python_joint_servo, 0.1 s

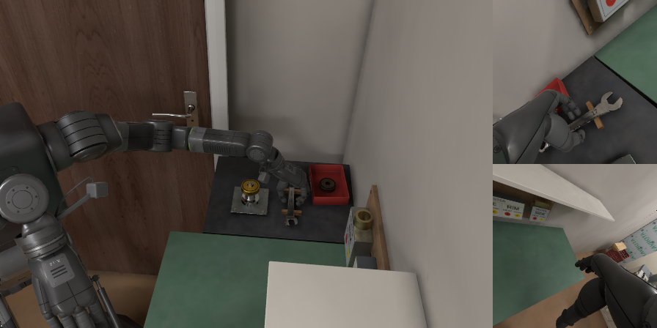R joints 117 6 -88 95 -100 91 -92, 428 82 378, 0 0 -100, 100 0 0, 96, tips 15 -12 123, 21 106 124, 4 106 125, -13 107 122, -28 104 102. L joints -37 42 56 85 48 -56 9, 174 744 22, 0 0 -100, -64 -77 0, 27, tips 15 -25 124, 24 -67 126, 6 -67 125, -10 -41 61, -21 -40 55. Torso joints 364. Base. Camera 884 71 1059, -60 42 -68, 57 82 0
right.servo_j([2.042, 0.105, -1.542, 1.652, -1.745, 1.596, -1.600])
right.gripper.move(0.096)
right.move_thumb(0.015, -0.012, 0.123)
right.move_index(0.021, 0.106, 0.124)
right.move_middle(0.004, 0.106, 0.125)
right.move_ring(-0.013, 0.107, 0.122)
right.move_little(-0.028, 0.104, 0.102)
left.servo_j([-0.645, 0.741, 0.978, 1.481, 0.838, -0.984, 0.164])
left.gripper.move(0.027)
left.move_thumb(0.015, -0.025, 0.124)
left.move_index(0.024, -0.067, 0.126)
left.move_middle(0.006, -0.067, 0.125)
left.move_ring(-0.010, -0.041, 0.061)
left.move_little(-0.021, -0.040, 0.055)
torso.move(0.364)
base.move(0.000, 0.000, 0.000)

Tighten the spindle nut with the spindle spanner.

left.servo_j([-0.656, 0.745, 0.996, 1.499, 0.842, -1.005, 0.170])
left.move_index(0.024, -0.068, 0.125)
left.move_ring(-0.010, -0.041, 0.063)
left.move_little(-0.021, -0.040, 0.057)
